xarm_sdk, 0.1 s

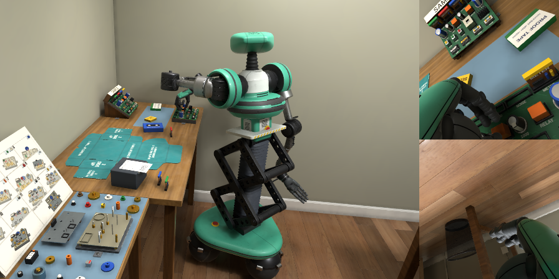R -200 -287 452, -95 32 -1, -20 -63 -75, 96, tips 15 -12 123, 21 106 124, 4 106 125, -13 107 122, -28 104 102. L 521 88 867, -1 2 -100, -65 -76 0, 13, tips 15 -32 124, 24 -59 126, 7 -61 125, -10 -40 66, -22 -40 59. Base. Camera -1057 1303 1546, 67 -62 -41, -66 -75 7
right.set_servo_cartesian([-199.8, -287.1, 451.6, -90.7, 41.3, 71.1])
right.set_gripper_position(850)
right.move_thumb(15.0, -12.1, 123.0)
right.move_index(21.1, 105.7, 124.2)
right.move_middle(4.0, 106.4, 125.3)
right.move_ring(-12.5, 106.8, 121.6)
right.move_little(-28.1, 104.4, 102.2)
left.set_servo_cartesian([520.7, 87.6, 866.6, -179.8, 1.1, -40.9])
left.set_gripper_position(115)
left.move_thumb(15.0, -31.8, 124.2)
left.move_index(23.5, -58.9, 125.8)
left.move_middle(6.7, -60.5, 125.3)
left.move_ring(-10.1, -40.2, 66.0)
left.move_little(-21.8, -39.6, 59.2)
base.move(0.0, 0.0, 0.0)

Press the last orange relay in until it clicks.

right.move_thumb(14.9, -12.0, 123.1)
right.move_index(21.1, 105.6, 124.2)
right.move_middle(3.9, 106.3, 125.3)
right.move_ring(-12.6, 106.7, 121.6)
left.set_gripper_position(40)
left.move_thumb(15.0, -35.8, 124.3)
left.move_index(23.5, -52.9, 125.8)
left.move_middle(6.7, -55.5, 125.2)
left.move_ring(-10.1, -40.4, 65.4)
left.move_little(-21.6, -39.6, 59.2)
base.move(0.1, -0.1, 0.0)
